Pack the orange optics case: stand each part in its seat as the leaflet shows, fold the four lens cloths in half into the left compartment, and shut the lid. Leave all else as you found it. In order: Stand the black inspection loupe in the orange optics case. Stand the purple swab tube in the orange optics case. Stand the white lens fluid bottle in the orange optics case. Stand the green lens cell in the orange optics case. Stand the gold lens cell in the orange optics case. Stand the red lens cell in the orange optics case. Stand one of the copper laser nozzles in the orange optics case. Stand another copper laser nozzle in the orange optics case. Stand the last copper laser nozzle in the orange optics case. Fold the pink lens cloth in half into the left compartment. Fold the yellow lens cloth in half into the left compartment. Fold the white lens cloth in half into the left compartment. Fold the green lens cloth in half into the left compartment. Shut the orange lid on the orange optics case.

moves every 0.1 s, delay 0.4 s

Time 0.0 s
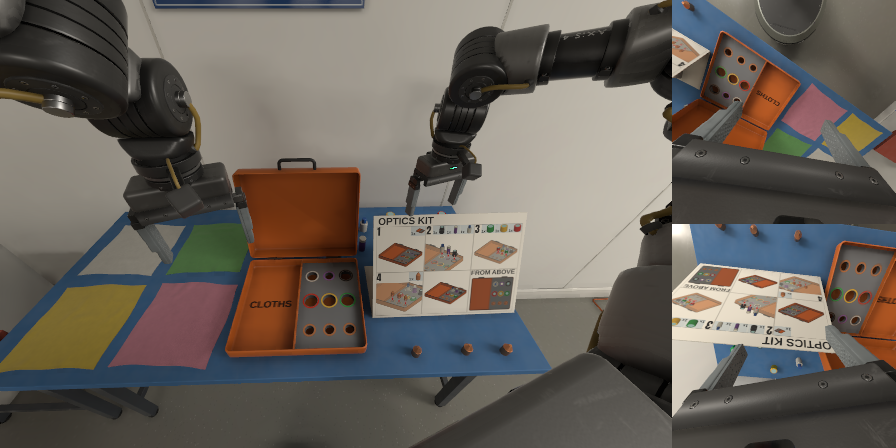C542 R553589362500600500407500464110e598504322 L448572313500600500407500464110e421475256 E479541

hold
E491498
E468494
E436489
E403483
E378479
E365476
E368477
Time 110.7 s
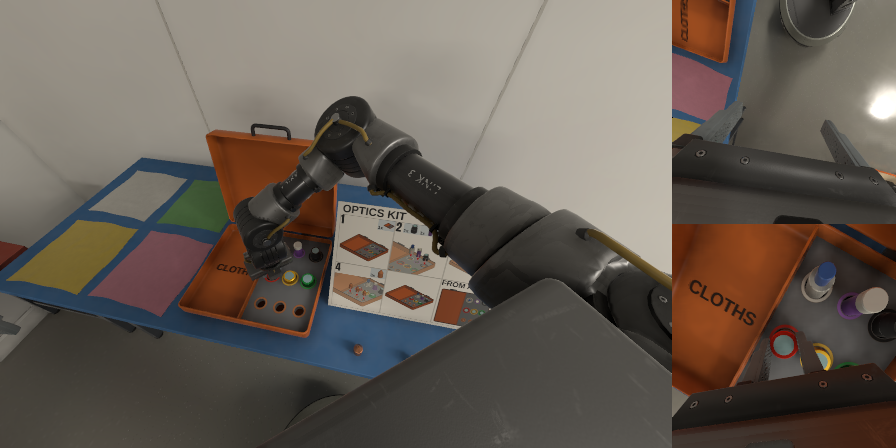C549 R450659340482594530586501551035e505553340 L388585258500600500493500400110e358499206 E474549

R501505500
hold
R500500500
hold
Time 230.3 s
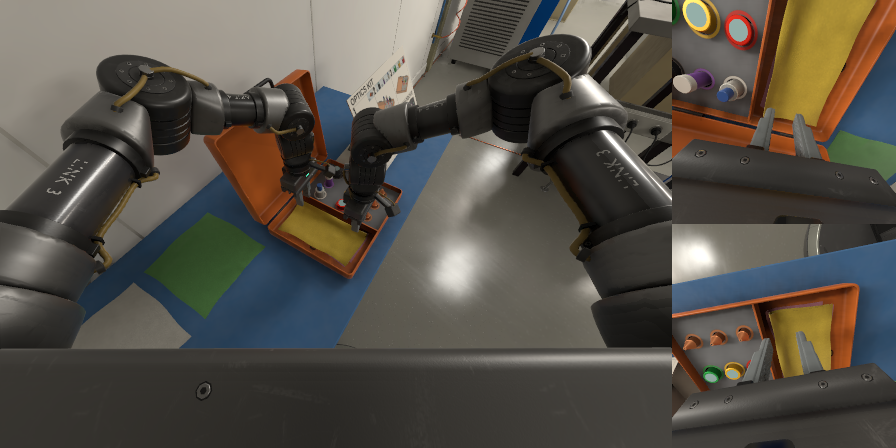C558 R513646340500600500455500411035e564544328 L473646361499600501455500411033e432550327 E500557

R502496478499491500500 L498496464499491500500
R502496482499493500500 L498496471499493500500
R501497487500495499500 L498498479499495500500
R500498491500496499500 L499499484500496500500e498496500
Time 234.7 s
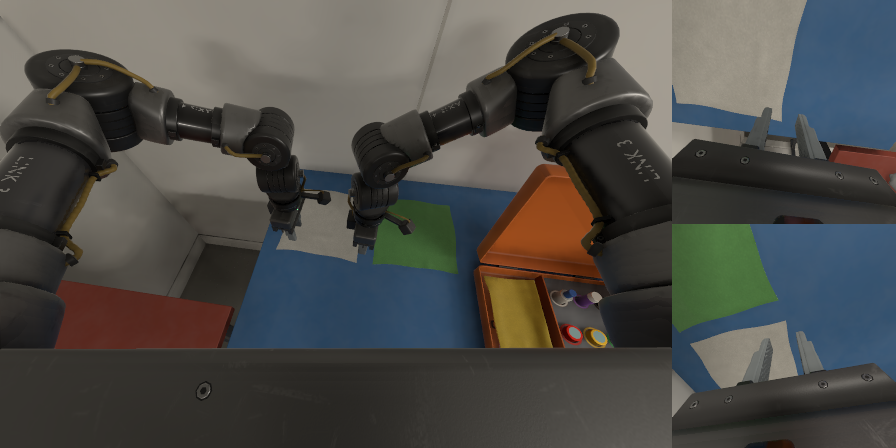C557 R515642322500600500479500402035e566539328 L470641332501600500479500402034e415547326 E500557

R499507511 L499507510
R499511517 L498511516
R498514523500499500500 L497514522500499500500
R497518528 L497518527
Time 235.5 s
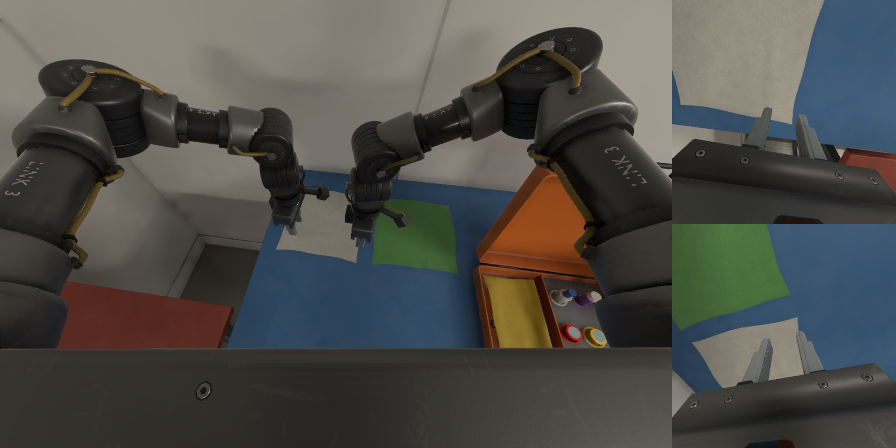C557 R514647331500600500480500402035e565542328 L469647340500600500480500402034e416550326 E500557

R497516526 L497516525
R497514522 L497515522
R497513519 L497515519500499500500
R498514514500499500500 L499514514
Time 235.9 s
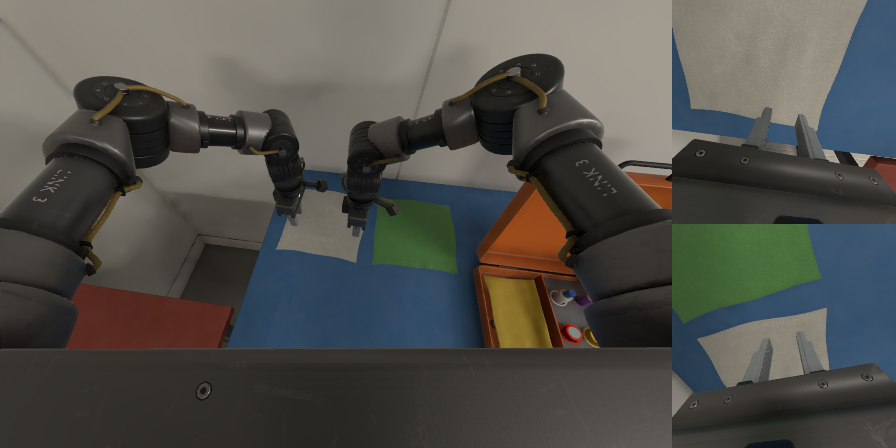C558 R513655344500600500480500402035e561550328 L467655353500600500480500402034e421555326 E500557

R500516509 L499515509
R500515504 L500515503
R499512501 L500513501
R500509500 L500510500
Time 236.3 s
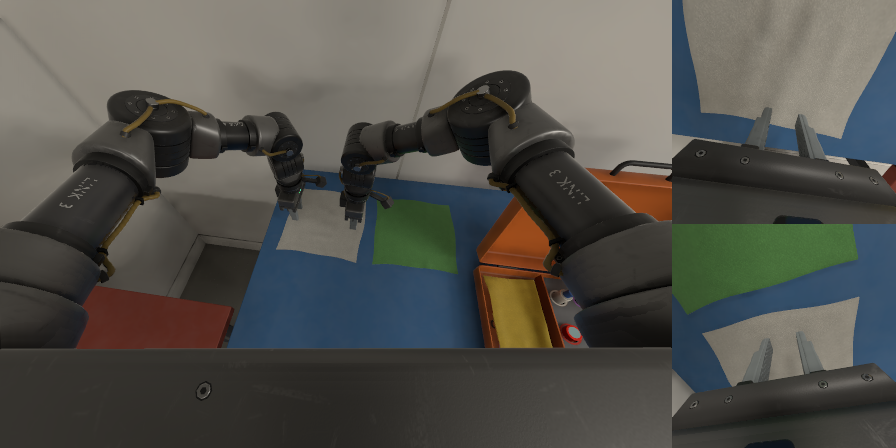C558 R511662353500600500481500402035e555554328 L466662362500600500482500402034e427560326 E500557

R500508500 L500507499
hold
hold
hold
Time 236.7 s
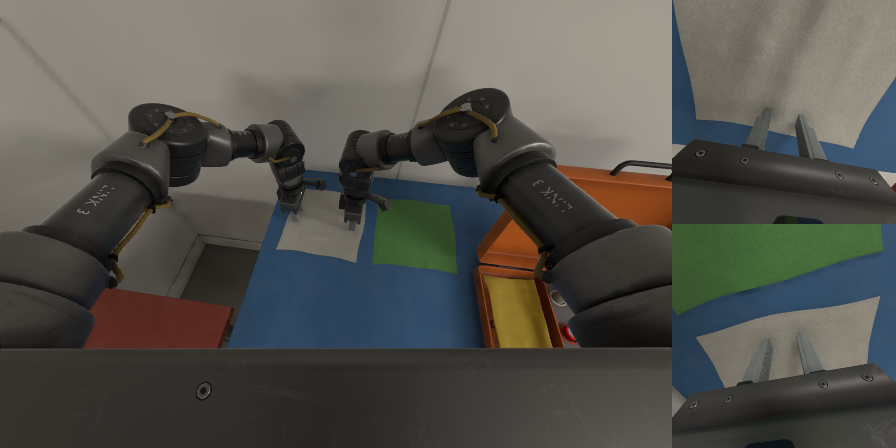C558 R511668355500600500482500402035e551560327 L466668363500600500482500402034e430565326 E500557

R500500499 L500500500
R501502499 L500501500
R501503500 L500502500
R500503500 L500503500
R500502500 L500503500
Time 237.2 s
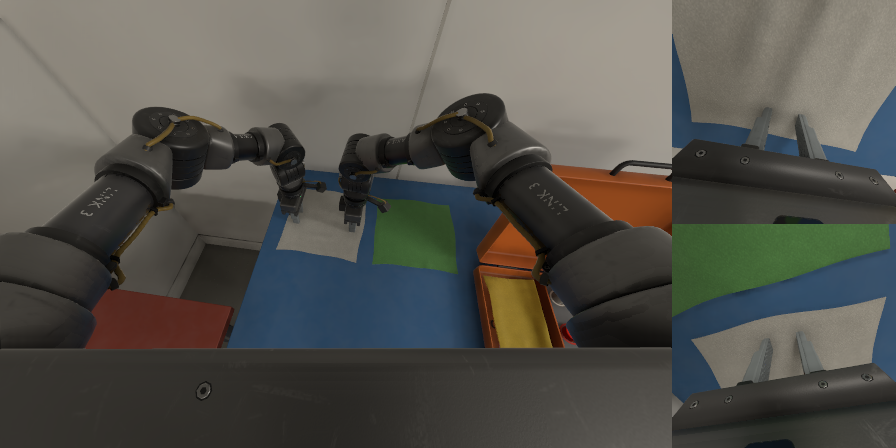C557 R511669355500600500482500402035e551562326 L466669363500600500482500402034e431566325 E500557

R500503500 L500503500
hold
hold
hold
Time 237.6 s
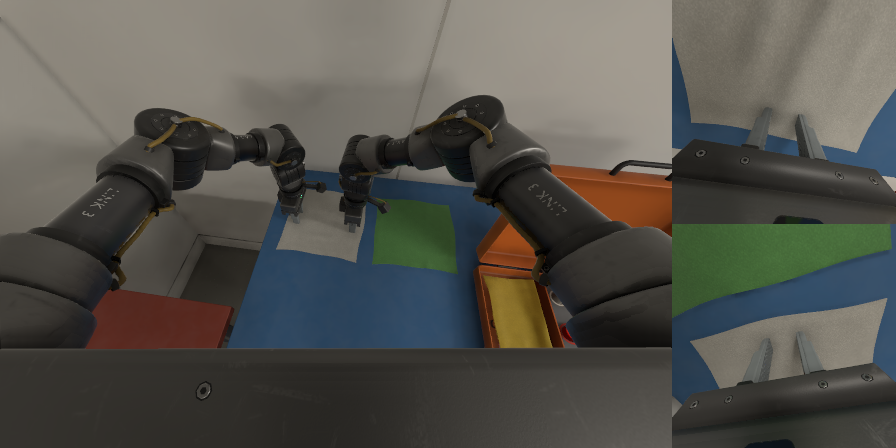C557 R511670355500600500482500402035e551562326 L466670364500600500482500402034e431567326 E500557

hold
hold
hold
R500503500500500500494 L500503500500500500494
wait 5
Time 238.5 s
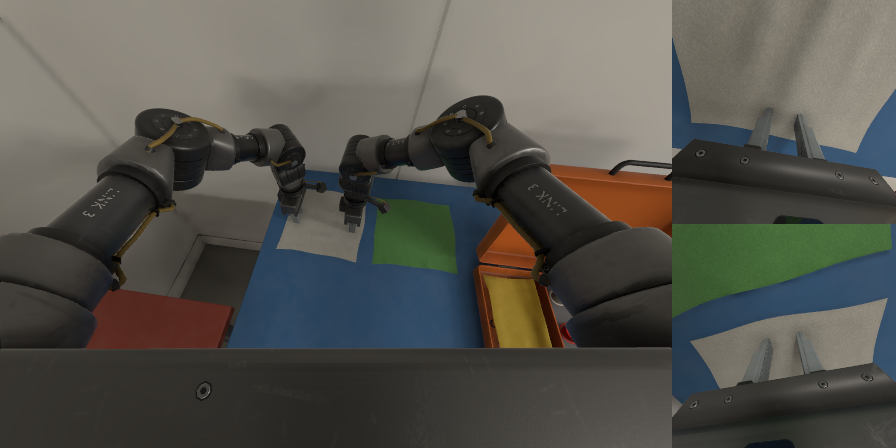C557 R511670355500600500482500402035e551562327 L466670364500600500482500402029e431567326 E500557

R500503501500500500494 L500503500500500500494
hold
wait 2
R500504500500500500494 L500503500500500500494
hold
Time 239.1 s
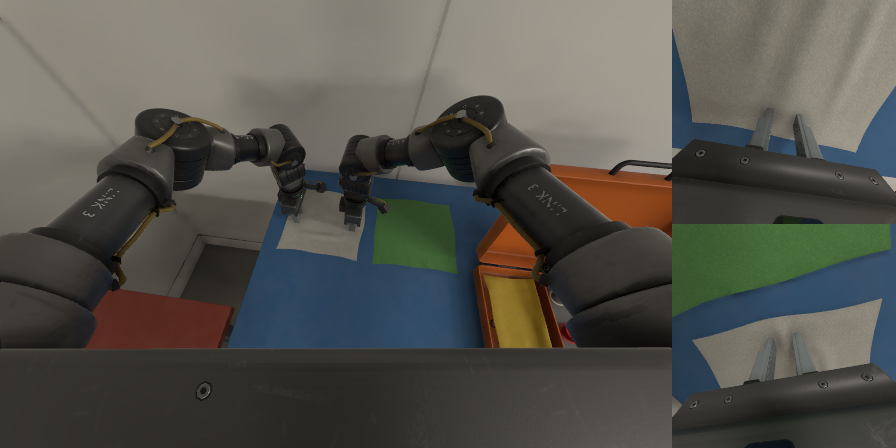C557 R511670355500600500482500402024e551562327 L466670364500600500482500402029e431567326 E500557

R500503500
R500503501500500500497
R500503501500500500494 L500503500499500500494
hold
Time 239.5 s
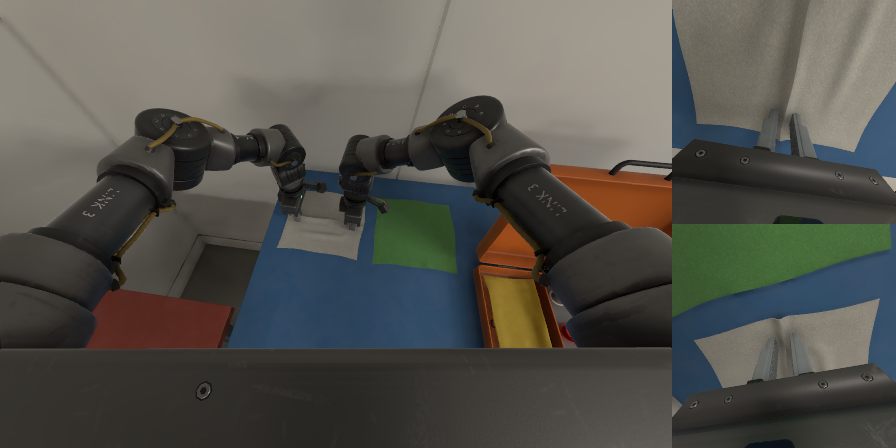C557 R511670355500600500482500402018e551562327 L466670364500600500482500402018e431567326 E500557

R500503500500500500497 L500503500500500500497
hold
R500504500500500500497 L499504500500500500497
L499503500
